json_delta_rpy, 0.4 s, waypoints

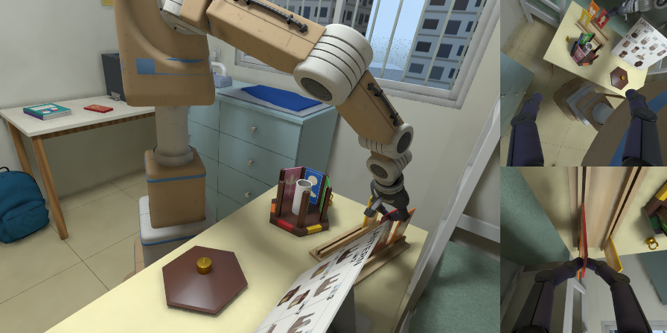R 504 -456 162, 52 19 -84, -28 96 4, 0, tips 0 -7 145, 0 7 146. L 263 99 521, 14 -47 -87, -55 -77 33, 126, tips 0 75 146, 0 -74 147. Base. Camera -94 -896 597, 35 82 -45, 93 -35 7

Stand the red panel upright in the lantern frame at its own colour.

{"right": {"position": {"x": -7.7, "y": 8.9, "z": 73.4}, "rotation": {"roll": 0.0, "pitch": 0.1, "yaw": 4.5}, "thumb": {"thumb_x": 0.0, "thumb_y": 23.1, "thumb_z": -14.5}, "index": {"index_x": 0.0, "index_y": -33.7, "index_z": -23.2}}, "left": {"position": {"x": -0.4, "y": 0.2, "z": 0.1}}, "base": {"forward": 0.3, "left": -0.1, "turn_left": 0.0}}
